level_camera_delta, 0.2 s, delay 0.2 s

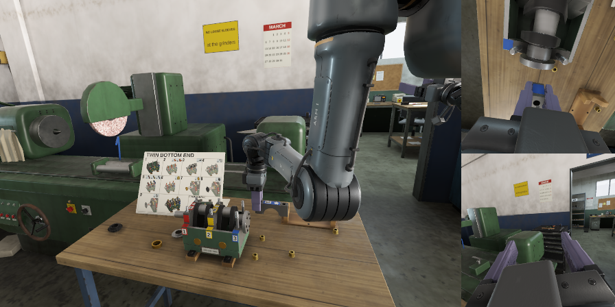R 643 37 877, -14 -19 97, 99 -10 12, 80. L 68 394 730, -1 100 1, 28 0 96, 22. Base. Camera 1370, -1 28 96, 100 5 0

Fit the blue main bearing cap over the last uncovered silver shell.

R500500500 L470478485500425499478 B500500500
